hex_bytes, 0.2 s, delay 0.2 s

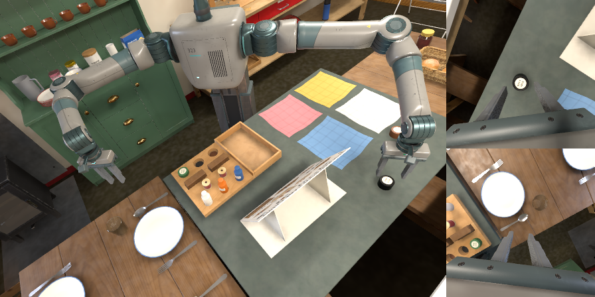R -606 766 563, 0 100 -1, -100 0 2, 41. L 492 902 541, 0 100 0, -96 0 27, 74. Base. Camera 985, -15 75 65, 98 19 0

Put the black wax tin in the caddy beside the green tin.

800800800800800800AEB7FF8088468008008006BE800800800
